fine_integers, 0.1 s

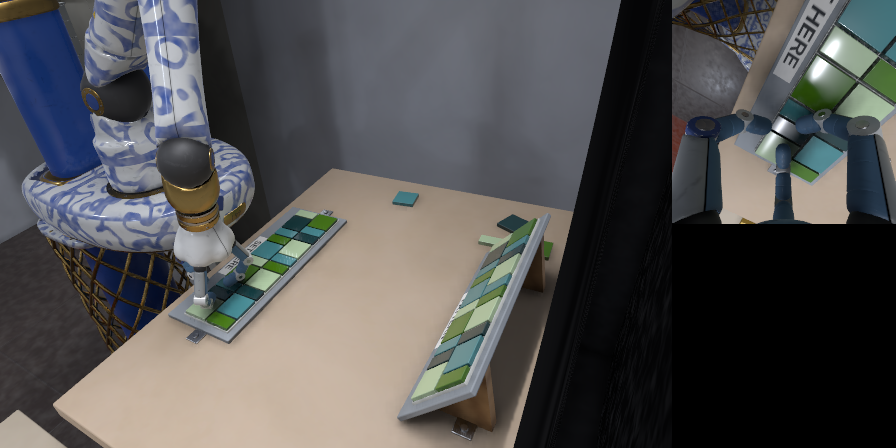R 292 -100 20, -15 1 -99, 99 1 -15, 31, tips 0 -23 132, 21 11 133, -21 11 132. Base. Camera 831 -463 523, -50 67 -55, 84 53 -12
29177,-10045,1992,-21260,-21455,1492,3058,0,-2336,13164,2058,1077,13259,-2062,1081,13219,0,0,0

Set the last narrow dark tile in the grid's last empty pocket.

29174,-10044,2036,-21260,-21454,1494,3319,0,-2521,13251,2170,1290,13260,-2180,1278,13222,18,4,0
